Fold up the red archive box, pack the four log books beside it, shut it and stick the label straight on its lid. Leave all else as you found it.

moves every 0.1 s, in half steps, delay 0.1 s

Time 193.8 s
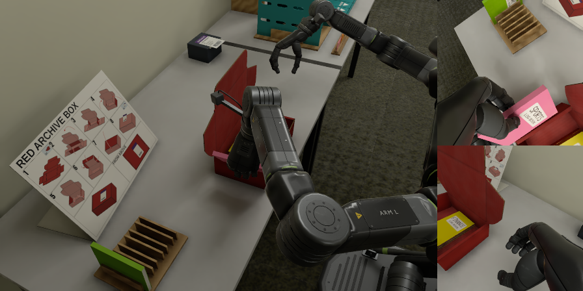C544 R556675525497591458400500508039t515520624i521574625m504574625r487575622l472577610e651666535 L515674417510584554543448574007t516466624i521444625m504445625r487445621l472443609e540630335

L549500602518502492500
L542502604516502493500
L534502607515502495500e493500581
L520504610
L509504605
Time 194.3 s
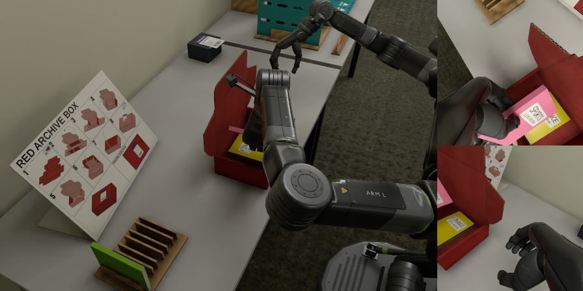C544 R556675526497591458400500508039t515520624i521574625m504574625r487575622l472577610e651666535 L525675444515575564540436566007t516466624i521444625m504445625r487445621l472443609e537630353

L502502570
hold
L499496497
hold
hold
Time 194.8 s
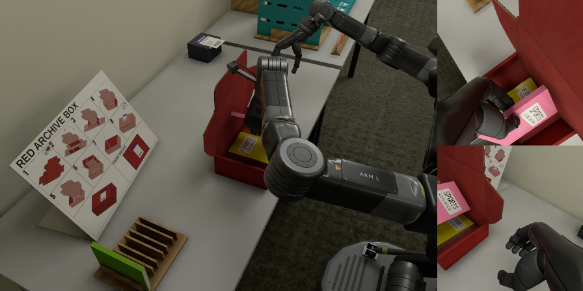C544 R556675526497591458400500508039t515520624i521574625m504574625r487575622l472577610e651666535 L526676459515575565540435565007t516466624i521444625m504445625r487445621l472443609e537630366

hold
L497526501507500499500
L495556502514502497500
L495576502
L499572502e493536495
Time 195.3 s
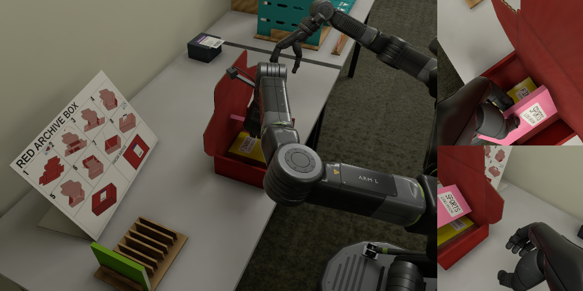C544 R556675526497591458400500508039t515520624i521574625m504574625r487575622l472577610e651666535 L526681459516572568539432562007t516466624i521444625m504445625r487445621l472443609e536634365

L504558502502500501500
L504538500
L503518497
hold
hold
